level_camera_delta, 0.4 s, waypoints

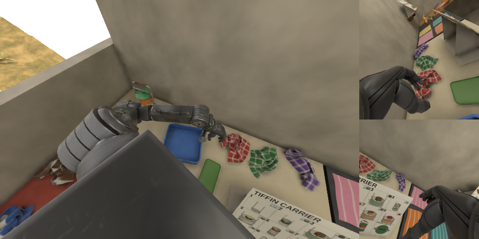R 535 364 -215, 0 100 0, 71 0 71, 81, tips 13 -10 103, 18 89 104, 3 90 105, -11 90 102, -24 88 86. L 175 544 260, 0 100 0, -100 0 0, 36, tips 12 -15 105, 20 -64 106, 5 -64 105, -8 -34 56, -18 -33 50. Base. Head 45 55. Camera 1586, 0 82 57, 100 0 0

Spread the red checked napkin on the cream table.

R495498500500500500500t500500500i500500500r500500500 L495499500500500500501t500499500i500500500m500500500l500500500 B519470532 E499500
